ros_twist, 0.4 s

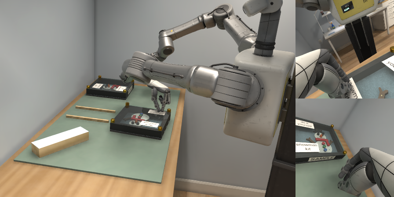R 700 -416 120, 0 0 -100, 89 -46 0, 5, tips 17 40 134, 25 61 135, 7 62 136, -11 43 72. L 483 -135 74, -21 17 -96, 96 23 -17, 0, tips 17 -40 134, 18 -55 136, 7 -47 80, -11 -44 71. Base. Camera -94 1113 635, 43 -83 -35, -87 -48 6

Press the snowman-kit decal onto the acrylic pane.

right_twist: {linear: {x: 0.000, y: 0.000, z: 0.000}, angular: {x: 0.00, y: 0.00, z: 0.00}}
right_gripper: {position: 0.005}
right_thumb: {thumb_x: 0.000, thumb_y: 0.000, thumb_z: 0.000}
right_index: {index_x: 0.000, index_y: 0.000, index_z: 0.000}
right_middle: {middle_x: 0.000, middle_y: 0.000, middle_z: 0.000}
right_ring: {ring_x: 0.000, ring_y: 0.000, ring_z: 0.000}
left_twist: {linear: {x: 0.000, y: 0.002, z: -0.016}, angular: {x: 0.00, y: 0.00, z: 0.00}}
left_gripper: {position: 0.000}
left_thumb: {thumb_x: 0.002, thumb_y: -0.020, thumb_z: -0.007}
left_index: {index_x: 0.006, index_y: 0.023, index_z: -0.008}
left_middle: {middle_x: 0.000, middle_y: 0.000, middle_z: -0.003}
left_ring: {ring_x: 0.000, ring_y: 0.000, ring_z: -0.003}
cmd_vel: {linear: {x: 0.000, y: 0.000}, angular: {z: 0.000}}
